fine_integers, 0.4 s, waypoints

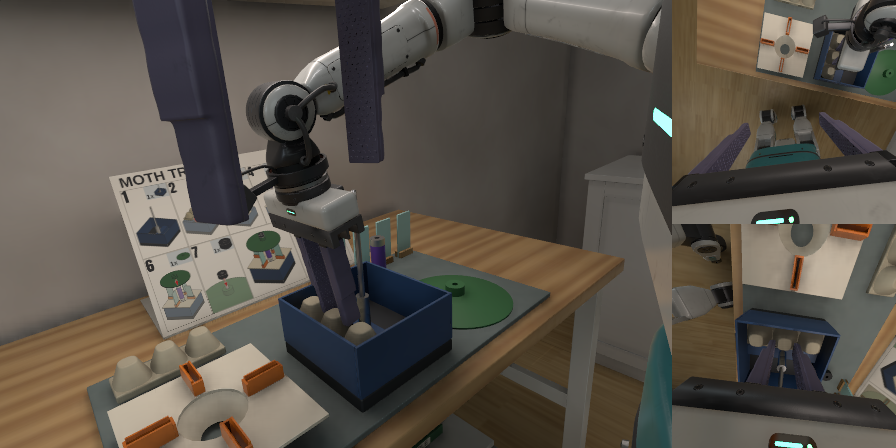R 432 -239 99, -7 -17 -98, 94 -34 0, 32. L 304 -35 328, 0 0 -100, 0 -100 0, 128. Camera 169 149 364, 52 -80 -30, -85 -52 -10
43196,-23873,9869,24839,17350,-2362,3200,30356,-3495,32813,31399,35,2,12800

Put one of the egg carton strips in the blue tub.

43190,-23850,7195,24839,17347,-2299,3031,30334,-3495,32836,31397,35,2,12800
